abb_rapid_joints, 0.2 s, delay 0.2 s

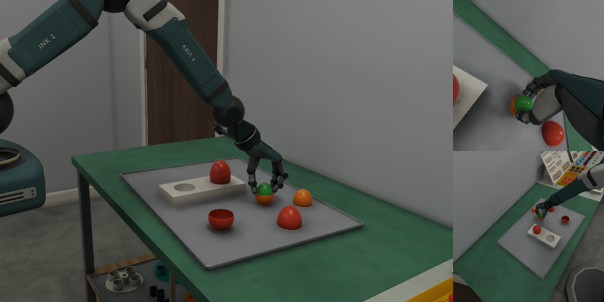R joints 21 41 100 1 0, 641 -203 51, 0 0 -100, 94 -35 0, 37, tips 15 21 125, 25 73 126, 7 73 125. Torso joints 599. Base. Camera -111 -878 440, 65 71 -28, 75 -67 3
MoveAbsJ [20.6,41.2,100.3,1.4,-0.3], vmax, fine, tool0;
g_MoveTo 37.3;
Set_thumb [14.5,20.7,124.6];
Set_index [24.6,72.6,125.6];
Set_middle [6.7,73.2,124.9];
Set_torso [599.4];
Set_base [0.0,0.0,0.0];

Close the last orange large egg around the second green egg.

g_MoveTo 47.9;
Set_thumb [15.5,15.1,124.7];
Set_index [23.6,77.9,125.6];
Set_middle [6.7,77.8,124.9];
